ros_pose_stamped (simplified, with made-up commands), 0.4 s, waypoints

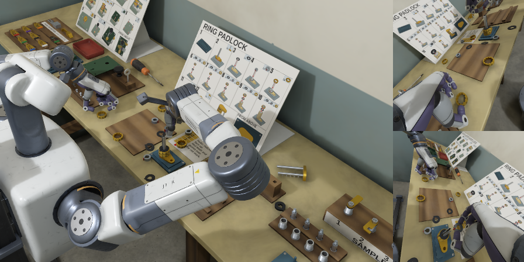R 435 -5 105, -12 11 -99, 65 76 1, 9, tips 18 30 107, 18 63 108, 6 45 63, -10 43 56, -22 42 51. L 384 307 18, -9 -12 -99, -82 58 0, 27, tips 16 -18 106, 16 -76 108, 6 -43 74, -10 -40 66, -21 -39 60. Base. Camera -173 -817 952, 51 57 -64, 76 -65 1
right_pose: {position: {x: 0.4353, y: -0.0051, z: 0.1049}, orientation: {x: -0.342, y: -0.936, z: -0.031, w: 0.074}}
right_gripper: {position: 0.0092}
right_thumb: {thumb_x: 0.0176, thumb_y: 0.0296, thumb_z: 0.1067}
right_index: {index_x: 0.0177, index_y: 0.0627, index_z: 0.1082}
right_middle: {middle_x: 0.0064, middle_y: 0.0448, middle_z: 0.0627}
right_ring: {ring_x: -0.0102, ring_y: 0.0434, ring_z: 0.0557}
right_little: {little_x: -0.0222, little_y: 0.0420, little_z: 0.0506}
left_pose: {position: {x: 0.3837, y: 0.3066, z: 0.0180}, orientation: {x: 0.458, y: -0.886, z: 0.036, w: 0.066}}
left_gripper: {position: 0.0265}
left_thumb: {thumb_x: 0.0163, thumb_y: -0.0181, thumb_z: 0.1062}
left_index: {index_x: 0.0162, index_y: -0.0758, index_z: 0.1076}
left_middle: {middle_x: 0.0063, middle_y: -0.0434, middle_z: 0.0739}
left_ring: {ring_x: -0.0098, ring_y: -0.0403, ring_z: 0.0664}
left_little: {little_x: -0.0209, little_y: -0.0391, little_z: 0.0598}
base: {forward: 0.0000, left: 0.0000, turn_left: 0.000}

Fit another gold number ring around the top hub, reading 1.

right_pose: {position: {x: 0.4358, y: -0.0058, z: 0.0941}, orientation: {x: -0.346, y: -0.935, z: -0.030, w: 0.074}}
right_gripper: {position: 0.0000}
right_thumb: {thumb_x: 0.0175, thumb_y: 0.0324, thumb_z: 0.1049}
right_index: {index_x: 0.0188, index_y: 0.0572, index_z: 0.1057}
right_middle: {middle_x: 0.0064, middle_y: 0.0449, middle_z: 0.0627}
right_ring: {ring_x: -0.0105, ring_y: 0.0428, ring_z: 0.0560}
right_little: {little_x: -0.0216, little_y: 0.0416, little_z: 0.0510}
left_pose: {position: {x: 0.3838, y: 0.3068, z: 0.0175}, orientation: {x: 0.458, y: -0.886, z: 0.035, w: 0.067}}
left_gripper: {position: 0.0266}
left_thumb: {thumb_x: 0.0164, thumb_y: -0.0178, thumb_z: 0.1066}
left_index: {index_x: 0.0156, index_y: -0.0757, index_z: 0.1074}
left_middle: {middle_x: 0.0063, middle_y: -0.0434, middle_z: 0.0738}
left_ring: {ring_x: -0.0100, ring_y: -0.0403, ring_z: 0.0661}
left_little: {little_x: -0.0215, little_y: -0.0392, little_z: 0.0599}
base: {forward: 0.0000, left: -0.0002, turn_left: 0.000}
